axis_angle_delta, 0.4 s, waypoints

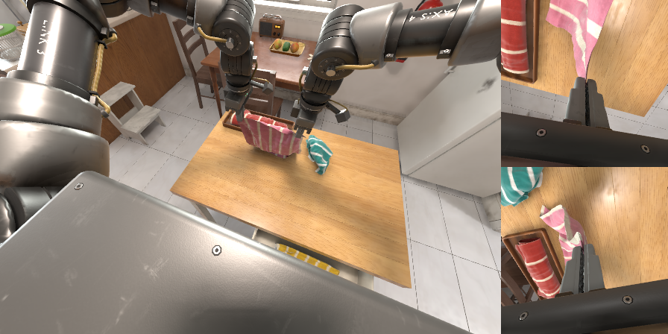R 540 21 1112, 11 4 -99, -99 0 -11, 2. L 540 235 1113, 11 7 -99, -99 0 -11, 2. Base. Camera 115 26 1520, 50 20 -84, 37 -93 0

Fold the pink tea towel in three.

right position: -5.0 0.0 -4.2; rotation: 0.37 0.93 0.03 4.2; gripper: 0.1
left position: -5.0 0.0 -4.2; rotation: 0.24 0.97 0.01 4.3; gripper: 0.0
base: 0.0 0.0 0.0
